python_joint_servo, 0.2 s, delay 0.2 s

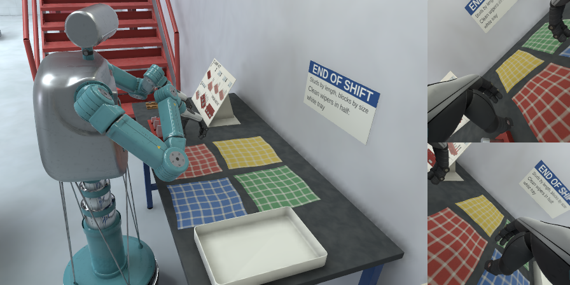R joints 50 27 -52 134 24 -115 65, 410 -107 182, 0 1 -100, 100 0 0, 47, tips 15 16 124, 21 78 125, 4 78 125. L joints 52 28 -54 134 26 -114 66, 411 108 183, 0 0 -100, -100 0 0, 46, tips 15 -16 124, 21 -77 125, 4 -78 125. Torso joints 337. Base. Camera 78 -1275 834, 30 82 -49, 94 -33 2
right.servo_j([0.875, 0.463, -0.914, 2.346, 0.421, -2.007, 1.134])
right.gripper.move(0.047)
right.move_thumb(0.015, 0.016, 0.124)
right.move_index(0.021, 0.078, 0.125)
right.move_middle(0.004, 0.078, 0.125)
left.servo_j([0.902, 0.488, -0.934, 2.347, 0.452, -1.996, 1.158])
left.gripper.move(0.046)
left.move_thumb(0.015, -0.016, 0.124)
left.move_index(0.021, -0.077, 0.125)
left.move_middle(0.004, -0.078, 0.125)
torso.move(0.337)
base.move(0.000, 0.000, 0.000)

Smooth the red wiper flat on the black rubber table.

right.servo_j([0.876, 0.463, -0.914, 2.345, 0.421, -2.009, 1.134])
right.move_middle(0.004, 0.079, 0.125)
left.servo_j([0.902, 0.488, -0.934, 2.348, 0.451, -1.995, 1.158])
left.gripper.move(0.047)
left.move_thumb(0.016, -0.016, 0.124)
left.move_middle(0.004, -0.077, 0.125)
base.move(-0.003, -0.004, -0.019)
